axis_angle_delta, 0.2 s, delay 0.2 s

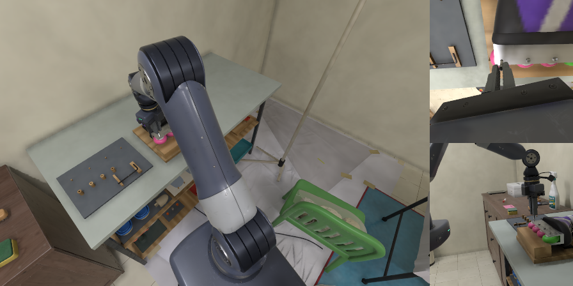R 581 30 128, 0 -1 -100, 47 -88 1, 9. Base. Camera -5 143 720, 52 -36 -78, -55 -83 1

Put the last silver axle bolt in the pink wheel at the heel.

position: 0.0 0.0 -0.5; gripper: 0.0
